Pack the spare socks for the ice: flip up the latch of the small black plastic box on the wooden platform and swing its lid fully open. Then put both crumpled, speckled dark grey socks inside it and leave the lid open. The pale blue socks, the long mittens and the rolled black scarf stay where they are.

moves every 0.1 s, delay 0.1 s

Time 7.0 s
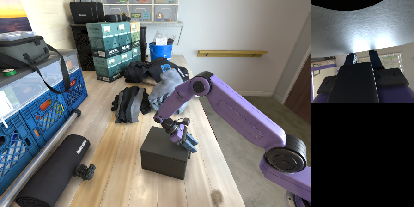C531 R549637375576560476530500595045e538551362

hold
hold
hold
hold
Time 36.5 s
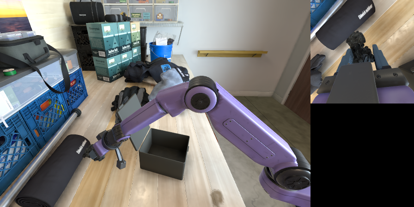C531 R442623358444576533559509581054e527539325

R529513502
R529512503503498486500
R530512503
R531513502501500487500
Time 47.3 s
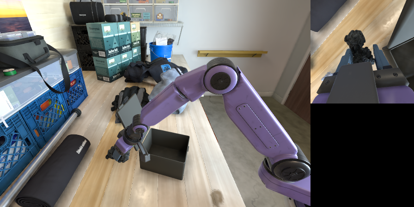C531 R466625358459588524558505581056e537529330

R528510502
hold
R528510501
R528510500
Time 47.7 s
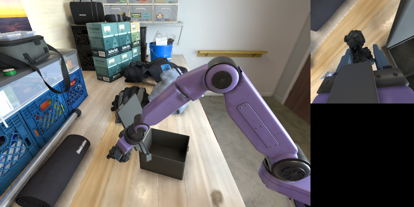C531 R467626358460588524558505581056e538529330

R528509501499499489500
R528509501
R528510500
R528510501499498488500
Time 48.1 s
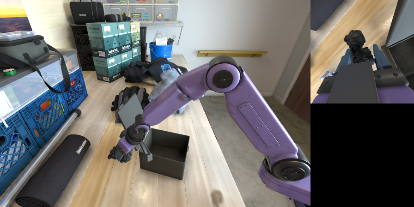C531 R468625358460588524558505581056e538528330

R528511502
R528511501
R529510499
R528509500
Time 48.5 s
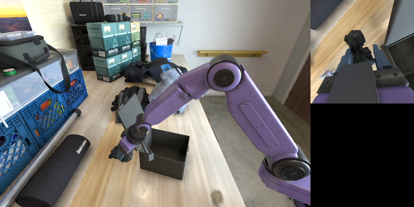C531 R469625358460589523558505581056e539528330

R528509500499499488500
R528510500
R528511499
R528509501499498488500
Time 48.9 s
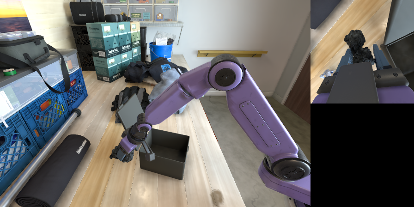C531 R470625358460589523558505581056e539528330

R528509500
R529510499
R528511500499498488504
R528511501
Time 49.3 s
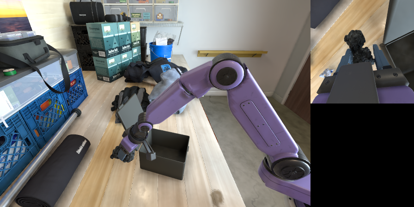C531 R471625358461589522558505582056e540527331

R528509501
R528510500
R528510500
R528509501499499489500
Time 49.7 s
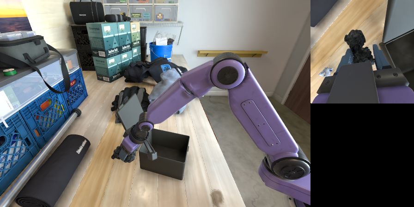C531 R472625358461590522557505582055e541527331

R527509500
R528510501499499489504
R528509501500499489500
R528509500
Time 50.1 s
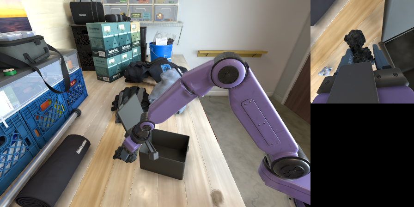C531 R473625358462590521557505582055e541527331

R527509500
R527509500499499488500
R527509500
R528509500
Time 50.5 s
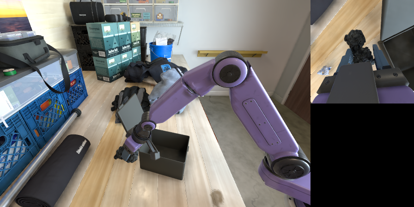C531 R474625358463590521557505582055e542526331

R528509500
R528509500
R528510500
R527510500
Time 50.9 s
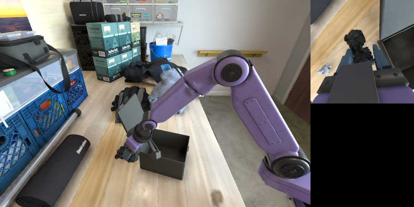C531 R475625358463590521557505582055e543526331

R528509501499499488500
R528509500
hold
R528510499
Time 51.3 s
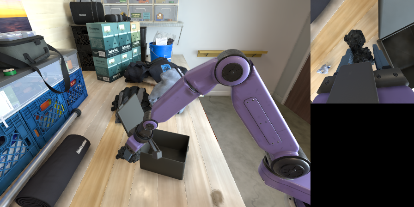C531 R477625358463591520557505582055e543525331

R528509500
R528509500
R528509500499499488500
R528509499
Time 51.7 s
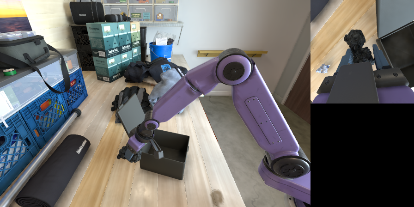C531 R478625358464591520557505582055e544525331

R528508500
R528509499
R528510500499498489500
R528510500
